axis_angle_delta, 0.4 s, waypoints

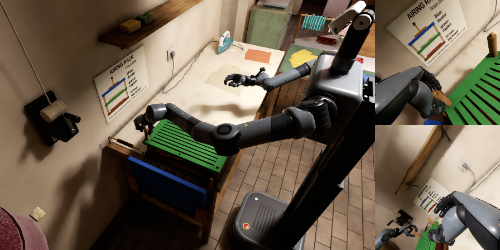R 504 -208 1113, 26 97 0, 97 -26 0, 40, tips 17 18 123, 26 75 124, 6 75 125, -13 40 66. L 759 285 1034, 2 -2 -100, -99 17 -2, 28, tips 17 -24 124, 26 -69 124, 6 -68 124, -13 -40 64. Base. Camera 169 935 1885, 35 -64 -69, -88 -48 0

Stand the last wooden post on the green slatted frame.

right position: -0.1 0.1 -0.1; gripper: 4.0; thumb: 0.0 0.0 0.0; index: 0.0 0.0 0.0; middle: 0.0 0.0 0.0; ring: 0.0 0.0 0.0
left position: 0.0 0.0 0.3; rotation: 0.26 0.78 0.57 0.2; gripper: 2.7; thumb: 0.0 0.0 0.0; index: 0.0 0.1 0.0; middle: 0.0 0.1 0.0; ring: 0.0 0.0 0.3
base: 0.0 0.0 0.1
